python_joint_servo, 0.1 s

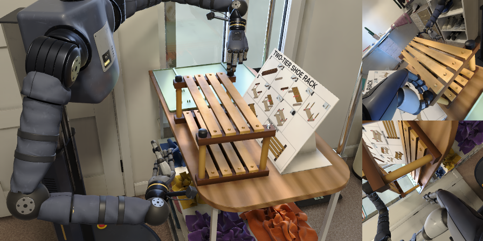R joints -14 32 -14 99 119 -79 55, 290 -98 129, -30 77 56, 24 63 -74, 96, tips 15 -12 123, 21 106 124, 4 106 125, -13 107 122, -28 104 102. L joints 87 68 -94 91 123 -70 -73, 492 323 217, 0 2 -100, -4 100 2, 17, tips 15 -31 125, 24 -63 125, 6 -63 125, -10 -41 66, -21 -39 60. Torso joints 817. Base. Camera 461 -967 806, -10 83 -55, 99 12 -1
right.servo_j([-0.241, 0.550, -0.241, 1.723, 2.085, -1.378, 0.956])
right.gripper.move(0.096)
right.move_thumb(0.015, -0.012, 0.123)
right.move_index(0.021, 0.106, 0.124)
right.move_middle(0.004, 0.106, 0.125)
right.move_ring(-0.013, 0.107, 0.122)
right.move_little(-0.028, 0.104, 0.102)
left.servo_j([1.517, 1.190, -1.634, 1.583, 2.153, -1.227, -1.274])
left.gripper.move(0.017)
left.move_thumb(0.015, -0.031, 0.125)
left.move_index(0.024, -0.063, 0.125)
left.move_middle(0.006, -0.063, 0.125)
left.move_ring(-0.010, -0.041, 0.066)
left.move_little(-0.021, -0.039, 0.060)
torso.move(0.817)
base.move(0.000, 0.000, 0.000)

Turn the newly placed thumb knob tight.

right.servo_j([-0.239, 0.548, -0.242, 1.718, 2.085, -1.379, 0.954])
left.servo_j([1.555, 1.315, -1.695, 1.776, 1.982, -0.942, -0.793])
left.move_thumb(0.014, -0.031, 0.125)
left.move_index(0.024, -0.062, 0.126)
torso.move(0.818)
